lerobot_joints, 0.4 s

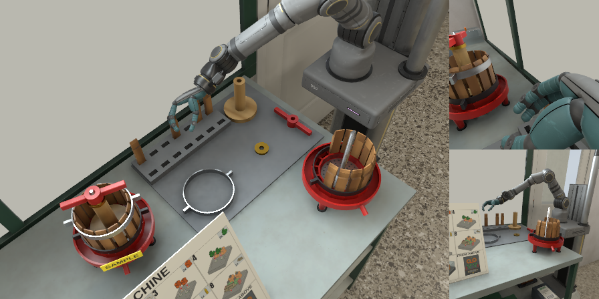R joints -5 37 -33 97 117 33 -49, 647 -127 181, 58 55 -60, 69 -72 1, 27, tips 12 19 105, 20 59 105, 5 59 105. Torso joints 577. Base. Camera 1014 494 1024, -37 -46 -80, -73 69 -6
{"j1.pos": -4.5, "j2.pos": 36.5, "j3.pos": -33.3, "j4.pos": 97.0, "j5.pos": 116.9, "j6.pos": 33.2, "j7.pos": -48.7, "grip.pos": 34, "thumb_x.pos": 12.4, "thumb_y.pos": 19.5, "thumb_z.pos": 104.5, "index_x.pos": 19.8, "index_y.pos": 58.9, "index_z.pos": 105.0, "middle_x.pos": 5.4, "middle_y.pos": 59.5, "middle_z.pos": 105.4, "t1.pos": 576.6, "forward.pos": 0.0, "left.pos": 0.0, "turn_left.pos": 0.0}

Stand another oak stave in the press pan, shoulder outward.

{"j1.pos": -0.4, "j2.pos": 55.4, "j3.pos": -29.0, "j4.pos": 67.5, "j5.pos": 132.6, "j6.pos": -0.6, "j7.pos": -38.7, "grip.pos": 34, "thumb_x.pos": 12.5, "thumb_y.pos": 19.2, "thumb_z.pos": 104.5, "index_x.pos": 19.9, "index_y.pos": 58.9, "index_z.pos": 105.0, "middle_x.pos": 5.4, "middle_y.pos": 59.5, "middle_z.pos": 105.4, "t1.pos": 576.6, "forward.pos": 0.0, "left.pos": 0.1, "turn_left.pos": 0.0}
